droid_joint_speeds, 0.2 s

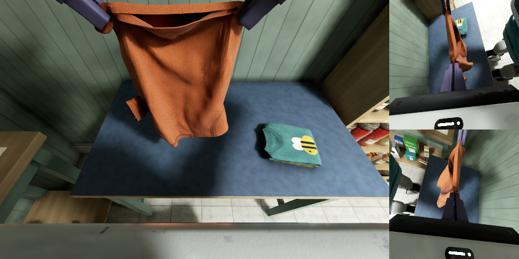R joints 127 50 -83 107 -52 77 -27, 394 -77 405, 21 56 -80, 97 -1 25, 3. L joints 128 57 -85 106 -49 82 -36, 396 134 405, 20 -57 -80, -97 1 -25, 3. Torso joints 321. Base. Head 0 54. Camera 143 0 480, 58 0 -81, 0 -100 0

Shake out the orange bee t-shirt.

[0.06, 0.39, -0.11, 0.35, 0.08, -0.01, -0.06, 0.99, 0.08, -0.04, -0.13, 0.39, -0.03, -0.30, 0.29, 1.00, 0.006, 0.000, 0.000, 0.00, 0.00, 0.00]
